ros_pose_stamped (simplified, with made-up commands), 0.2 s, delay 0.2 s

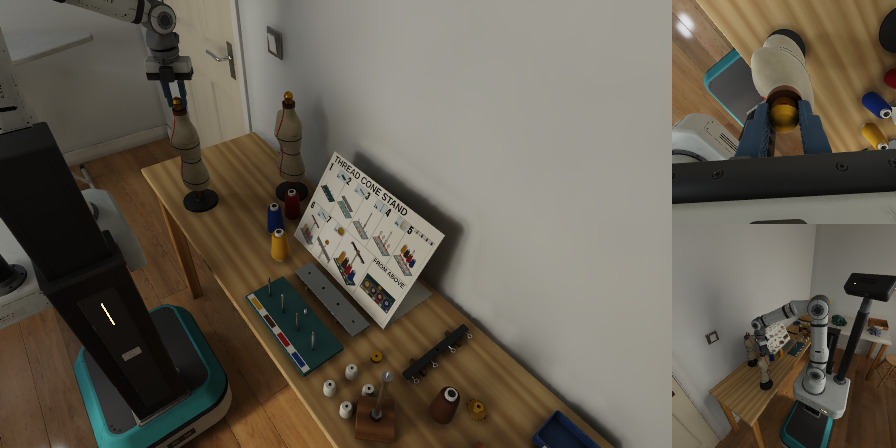R 136 -378 367, 1 -1 -100, -51 -86 0, 26. Base. Camera -953 -70 919, 55 -47 -69, -61 -79 5
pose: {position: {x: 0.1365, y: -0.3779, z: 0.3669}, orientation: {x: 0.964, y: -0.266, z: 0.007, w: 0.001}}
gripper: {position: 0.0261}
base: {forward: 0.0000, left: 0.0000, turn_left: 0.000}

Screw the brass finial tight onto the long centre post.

pose: {position: {x: 0.1363, y: -0.3781, z: 0.3668}, orientation: {x: 0.843, y: -0.538, z: 0.005, w: -0.004}}
gripper: {position: 0.0162}
base: {forward: 0.0001, left: 0.0000, turn_left: 0.000}
